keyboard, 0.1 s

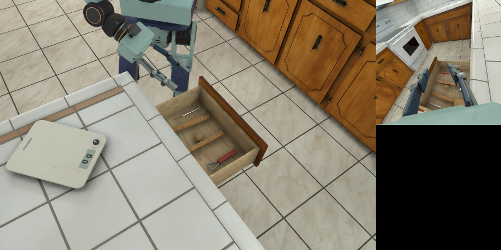R -5 649 650, 79 48 -38, -48 9 -87, 58. Camera 971, 4 81 59, 100 -5 0

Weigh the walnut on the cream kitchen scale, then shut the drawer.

> d6 f17 w3 i1 e3 j2
